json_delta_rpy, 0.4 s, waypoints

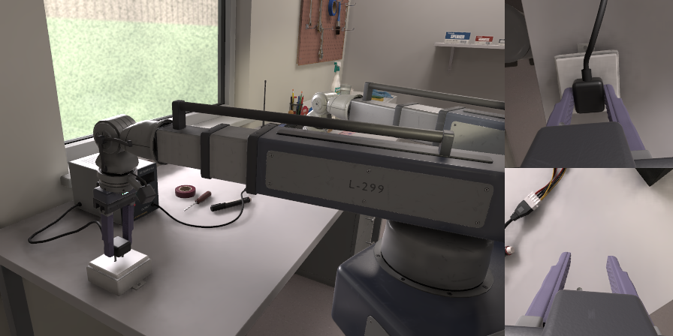R 692 26 92, 33 10 -94, -6 -99 -13, 44. L 438 569 79, 10 7 -99, 62 -78 1, 35. Camera -264 565 494, 87 -35 -35, -36 -93 3

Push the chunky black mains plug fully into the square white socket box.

{"right": {"position": {"x": 0.0, "y": 0.0, "z": 0.1}, "rotation": {"roll": 0.0, "pitch": 0.1, "yaw": 0.0}}, "left": {"position": {"x": 1.6, "y": 2.0, "z": -1.3}, "rotation": {"roll": -2.4, "pitch": 3.1, "yaw": -0.1}, "grip": 0.01}}
